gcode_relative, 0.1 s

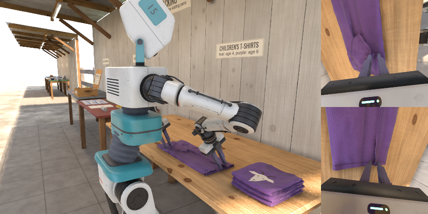R 415 -214 29, 52 0 -86, 86 0 52, 22. L 316 144 33, 44 0 -90, -90 0 -44, 22. Base. Camera -371 -959 506, 49 85 -18, 87 -50 0

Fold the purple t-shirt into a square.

T1 G91 G1 X-6.1 Y0.1 Z-0.1 A0.2 B1.1 C0.0 S21.9
T2 G91 G1 X-5.3 Y-0.2 Z0.1 A-0.2 B0.6 C0.0 S21.6
